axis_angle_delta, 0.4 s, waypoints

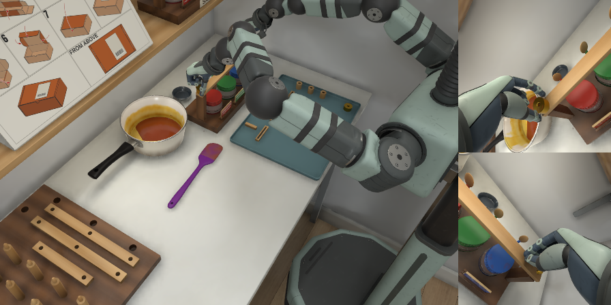R 683 -37 147, 1 -1 -100, 98 18 1, 0, tips 13 37 104, 20 41 105, 6 40 104, -8 36 47. L 638 208 148, 0 1 -100, -98 -19 0, 7, tips -4 -25 105, 27 -53 106, 6 -37 59, -8 -35 52. Base. Camera -48 888 971, 42 -50 -76, -74 -67 3

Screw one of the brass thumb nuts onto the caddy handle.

right position: -0.2 0.0 -0.7; rotation: -0.26 0.97 0.03 0.7; thumb: 0.1 1.2 -0.5; index: -0.2 -0.6 -0.2; middle: -0.2 -0.5 -0.3; ring: 0.0 -0.1 0.0
left position: 0.1 0.0 0.0; gripper: 1.8; thumb: 1.8 0.6 0.1; index: -1.6 -0.6 0.0; middle: 0.0 0.0 0.0; ring: 0.0 0.0 0.0
base: 0.0 0.0 0.0
